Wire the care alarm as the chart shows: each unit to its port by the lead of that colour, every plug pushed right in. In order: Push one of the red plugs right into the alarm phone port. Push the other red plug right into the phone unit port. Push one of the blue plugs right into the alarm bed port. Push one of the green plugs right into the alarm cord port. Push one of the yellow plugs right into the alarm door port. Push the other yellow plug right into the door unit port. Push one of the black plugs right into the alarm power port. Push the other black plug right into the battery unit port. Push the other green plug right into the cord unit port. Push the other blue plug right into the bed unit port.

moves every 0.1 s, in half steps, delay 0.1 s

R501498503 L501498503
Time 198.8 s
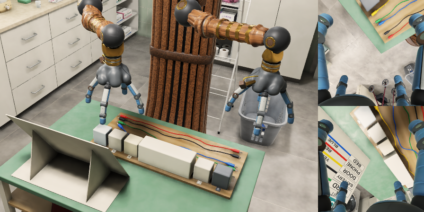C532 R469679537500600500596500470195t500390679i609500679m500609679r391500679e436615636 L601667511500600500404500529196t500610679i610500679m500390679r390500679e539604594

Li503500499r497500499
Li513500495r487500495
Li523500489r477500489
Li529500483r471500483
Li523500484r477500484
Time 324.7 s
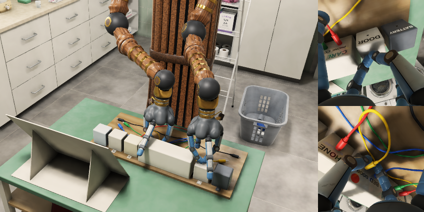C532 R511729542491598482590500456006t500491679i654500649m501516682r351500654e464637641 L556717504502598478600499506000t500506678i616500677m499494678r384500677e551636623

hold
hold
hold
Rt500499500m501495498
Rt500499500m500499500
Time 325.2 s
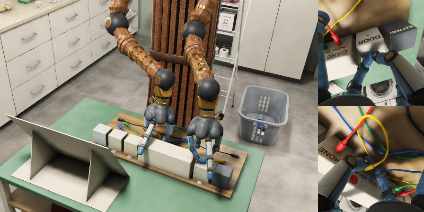C532 R511729543491598482590501456004t500494677i654500649m499517683r351500654e464637642 L556717504502598478600499507000t500506678i616500677m499494678r384500677e551636623

Rm500501500
Rt500500499m500502500
Rt500500499m500503500
Rt500499499m500504500
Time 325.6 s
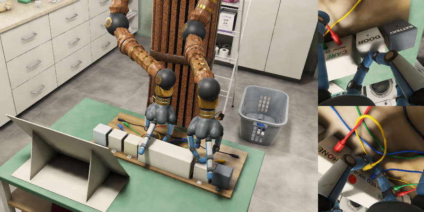C532 R512729544491598482590500456009t500490679i654500649m498518683r351500654e464637642 L556717504502598478600499506000t500506678i616500677m499494678r384500677e551636623

Rt500494499i497500503m501504498r501500501
Rt500492499i495500506m501500497r502500502
Rt500492500i494500506m501499497
Rt500498501i495500505m501498498r502500502
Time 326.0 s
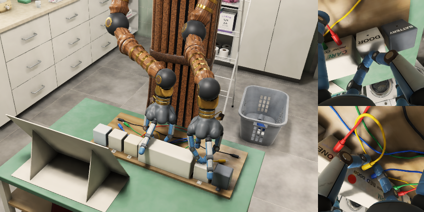C532 R512729544491598482590500456016t500484677i652500652m499520680r352500655e464637642 L556717504502598478600499506000t500506678i616500677m499494678r384500677e551636623

R503500503
R507498509t500502501
R510498512m500499500
R509498510501500498500
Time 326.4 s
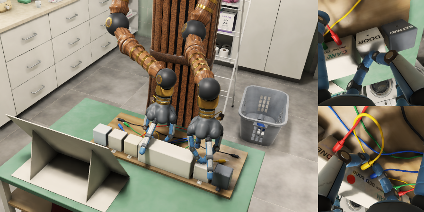C532 R513729545491598482590500456017t500482679i645500659m500518679r353500657e464638643 L556717504502598478600499506000t500506678i616500677m499494678r384500677e551636623

R506500507
R502500505500500500500
R501500503
hold
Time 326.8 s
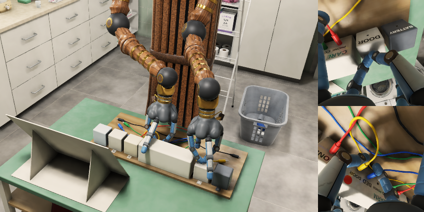C532 R515729546492598482590500456016t500482679i645500659m500518679r354500657e465638644 L556717504502598478600499506000t500506678i616500677m499494678r384500677e551636623

hold
R496500499
R493500495499500502500
hold
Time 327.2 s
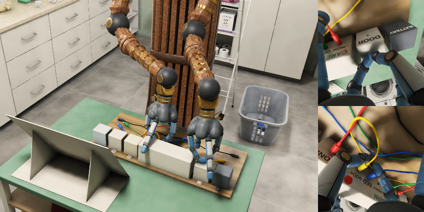C532 R514729546492598482590500456016t500482679i645500659m500518679r354500657e465638644 L556717504502598478600499506000t500506678i616500677m499494678r384500677e551636623

R498500499
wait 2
Rt500510498i504500496m500494500r498500497
Rm500494499
Rt500511496m500493498r499500499
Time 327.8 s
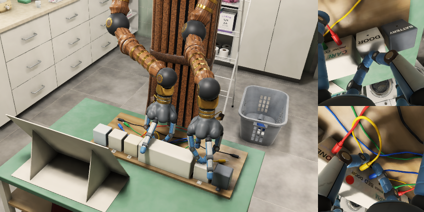C532 R513729545491598482590500456013t500485679i645500659m500517679r354500657e465638644 L556717504502598478600499506000t500506678i616500677m499494678r384500677e551636623

Rt500509496i504500496m500491496r504500503
Rt500513494m500491496
Rt500513494i504500496r503500502
Rt500514493i504500496r503500502
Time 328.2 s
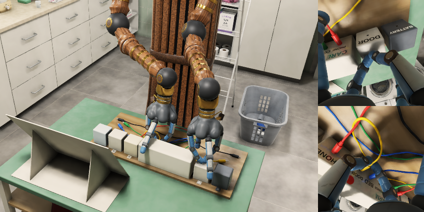C532 R513729545491598482590500456002t500492677i646500658m500514679r356500658e465638644 L556717504502598478600499506000t500506678i616500677m499494678r384500677e551636623

Rt500515491i504500496r503500502
Rt500516489i504500496
Rt500516488i504500496
hold
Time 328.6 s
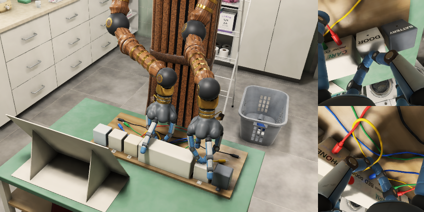C532 R513729546491598482590500456001t500495677i648500656m500516680r359500660e464638644 L556717504502598478600499506000t500506678i616500677m499494678r384500677e551636623

hold
Rt500494502i503500496m500499500
Rt500490503
Rt500489503i503500496
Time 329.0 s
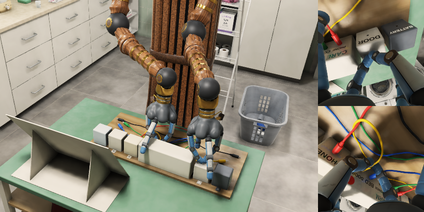C532 R513729546491598482590500456002t500495676i651500652m500517681r359500660e464638644 L556717504502598478600499506000t500506678i616500677m499494678r384500677e551636623

Rt500491502i504500496
Rt500500501i504500496m500501500
Rt500503500i504500496
hold
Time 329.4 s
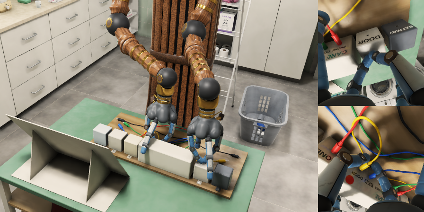C532 R513729545491598482590500456012t500484680i652500652m500516680r359500660e465638644 L556717504502598478600499506000t500506678i616500677m499494678r384500677e551636623

hold
hold
Rt500503500m500494499
hold
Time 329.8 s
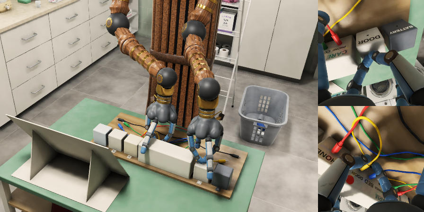C532 R513729545491598482590500456009t500487679i653500650m500516680r359500660e465638644 L556717504502598478600499506000t500506678i616500677m499494678r384500677e551636623

Rm500494499
Rt500502499m500495498
Rt500503498m501493496
Rt500504497m501491495
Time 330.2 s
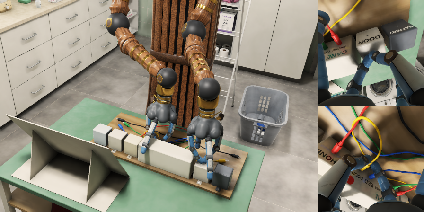C532 R513729545491598482590500456003t500489680i653500650m500512680r359500660e465638644 L556717504502598478600499506000t500506678i616500677m499494678r384500677e551636623

Rt500505496m501490494
Rt500506496m501489494
Rt500507496m501488493
hold
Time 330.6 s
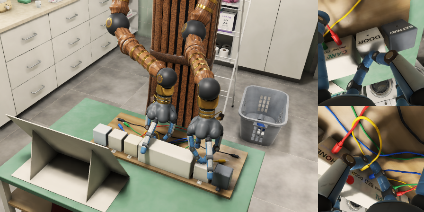C532 R513729545491598482590500456002t500489679i653500650m500511679r359500660e465638644 L556717504502598478600499506000t500506678i616500677m499494678r384500677e551636623

hold
Rt500502500i499500501m500499499
R498500499t500503500m500498499
R498500495501502498500t500505500i499500501m500497499
R496498492t500506499i498500502m500494498
R496498488500500500500t500506497m499491496
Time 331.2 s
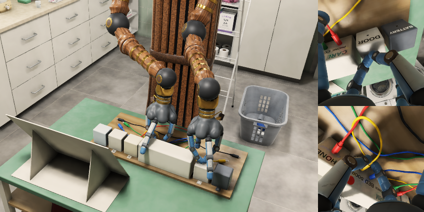C532 R513729545492598482589500455003t500490680i652500651m501513680r359500660e464638643 L556717504502598478600499506000t500506678i616500677m499494678r384500677e551636623

R495498485t500506496i498500502m498489495
R492498482
R491498479t500501497i498500502m497496497
R488498476t500501496m495497497
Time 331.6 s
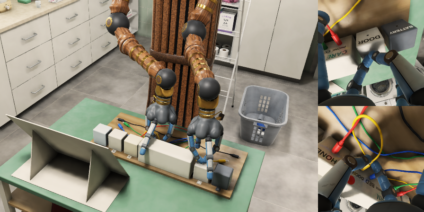C532 R513729545492598484590500456002t500489680i650500653m502511680r359500660e464637642 L556717504502598478600500506000t500506678i616500677m499494678r384500677e551636623

R486496474t500502495i498500501m493498497
Rt500508493m489494495
R499498497t500512494i498500501m491489494
R502498505t500514496i495500504m495487494
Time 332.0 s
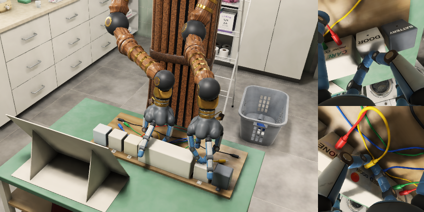C532 R511729541492598483590500456007t500487677i647500656m497514680r359500660e464636639 L556717504502598478600499507000t500506678i616500677m499494678r384500677e551636623

R505496508
R507498511
R508500512t500503499i496500502m509490495
R507500511t500503498m512488495
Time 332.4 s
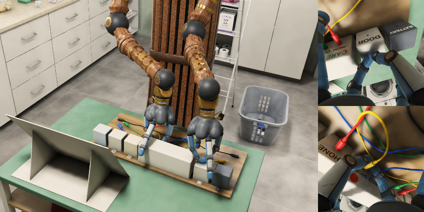C532 R512729543491598482590500456006t500490680i643500659m493516681r359500660e464637641 L556717504502598478600499506000t500506678i616500677m499494678r384500677e551636623

R505500510t500504497
Rt500506495m506489495
Rt500508494m504491495
Rt500508495m503493496
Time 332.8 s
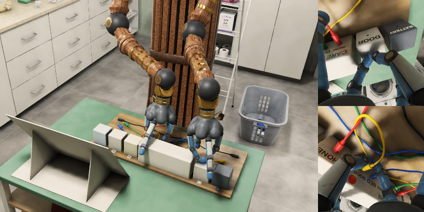C532 R512729544491598482590500456000t500490678i639500661m506509679r359500660e464638643 L556717504502598478600499506000t500506678i616500677m499494678r384500677e551636623

hold
hold
Rt500499501i501500500m500498499
R504496501t500499500i501500500m499500500
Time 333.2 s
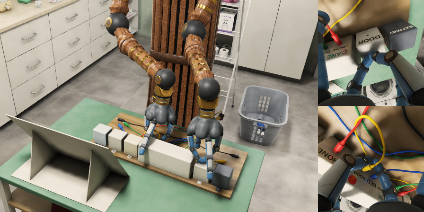C532 R512729544491598482590500455000t500491677i639500661m508507678r359500660e464638643 L556717504502598478600499506000t500506678i616500677m499494678r384500677e551636623

R506496507i499500500m499501500
R508498514t500499499m499502500
R507498511499500502500t500499499m500503500
Rt500498499i501500499m500504500
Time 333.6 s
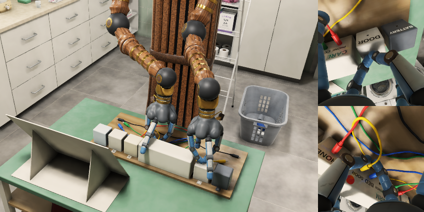C532 R513728546492598482590500456001t500488678i637500662m507509678r359500660e465638644 L556717504502598478600499506000t500506678i616500677m499494678r384500677e551636623

Rt500493500i503500499m497508500r498500499
Rt500494501i507500497m495507501r499500500
Rt500496501i503500500m494505501
Rt500500501i504500497r499500500
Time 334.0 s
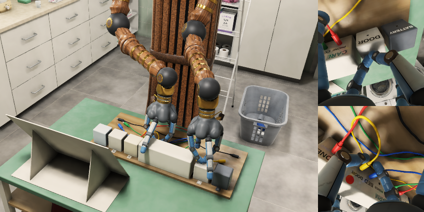C532 R513728546491598482590500456014t500482678i642500660m504516678r358500660e465638644 L556717504502598478600499506000t500506678i616500677m499494678r384500677e551636623

R499500502t500504500i503500498m497497500r496500498
R497500503t500505500
Rt500504498i501500500m499493497r499500500
R499500504501500498500t500501500i499500500m500499500r500500499
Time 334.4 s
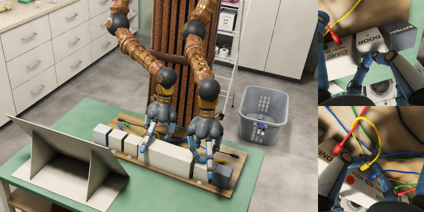C532 R513728546491598482590500456009t500486679i646500657m500514679r354500657e465639644 L556717504502598478600499506000t500506678i616500677m499494678r384500677e551636623

Rt500503498i499500501m500494497r501500501
Rt500508496i496500503m500488493r504500503
R502500501t500511494i494500505m500483490r507500506
Rt500507496i492500507m500490494r508500507
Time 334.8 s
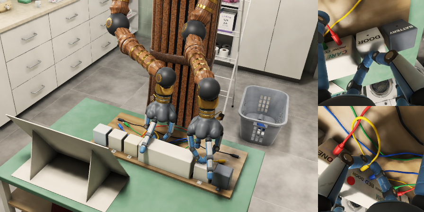C532 R513728546492598482590500456002t500489677i642500661m500510677r357500661e464639645 L556717504502598478600499506000t500506678i616500677m499494678r384500677e551636623

Rt500505498i492500506m500493496r508500506
Rt500508499
Rt500511498m500492495r506500504
Rt500512497r505500504
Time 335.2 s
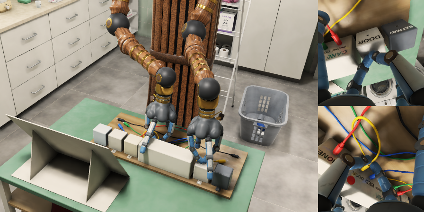C532 R513728546491598482590500456001t500490678i629500671m500511677r360500663e464639645 L556717504502598478600499506000t500506678i616500677m499494678r384500677e551636623

Rt500516494m500490494r504500503
Rt500516491m500488493
Rt500515489r504501503
hold
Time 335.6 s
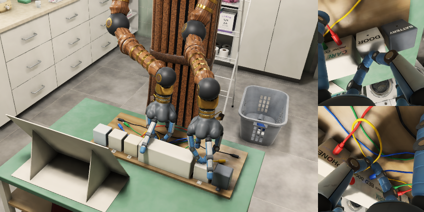C532 R513728546491598482590500456000t500495679i628500672m500515679r360500662e464639645 L556717504502598478600499506000t500506678i616500677m499494678r384500677e551636623

hold
hold
hold
Rt500485505i513500491m500501501r494499495
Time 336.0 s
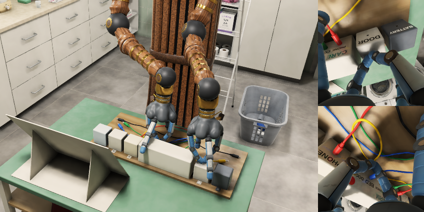C532 R513728546492598482590500455000t500501674i628500672m500513678r360501662e464639645 L556717504502598478600499506000t500506678i616500677m499494678r384500677e551636623

Rt500483505i520500484m500505501r493499494
Rt500482505r493499494
Ri511500490r497500498
Rt500497501i505500496
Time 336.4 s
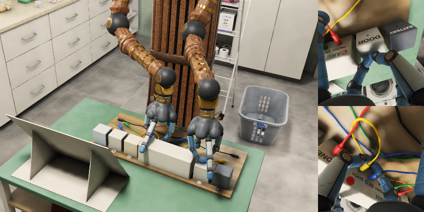C532 R513728546492598482590500456013t500483679i643500660m500516678r353500657e465639645 L556717504502598478600499506000t500506678i616500677m499494678r384500677e551636623

Ri504500496r501500501
Ri503500497
Ri501500499
hold
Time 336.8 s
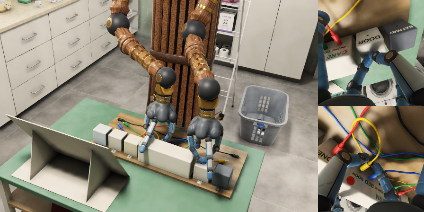C532 R513728546492598482590500456016t500482679i646500657m500518679r353500657e465639645 L556717504502598478600499506000t500506678i616500677m499494678r384500677e551636623

R502502501497498501500
R504506500497498503500
hold
hold
hold
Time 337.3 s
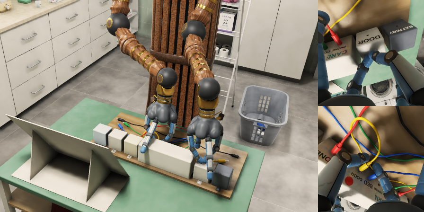C532 R514729546490598481590500456016t500482679i646500657m500518679r354500657e465639645 L556717504502598478600499506000t500506678i616500677m499494678r384500677e551636623

R498502499
R499504497498502499500
hold
hold
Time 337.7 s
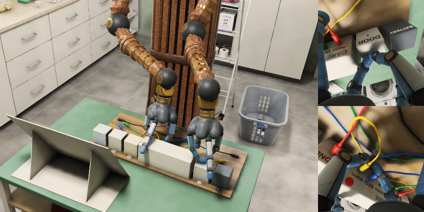C532 R513730546491598480590500456016t500482679i646500657m500518679r354500657e465639645 L556717504502598478600499506000t500506678i616500677m499494678r384500677e551636623

hold
R499498502t500506499m500495500
hold
Rt500506500m500495500
Rt500504500m500494500
Rt500505500m500495500
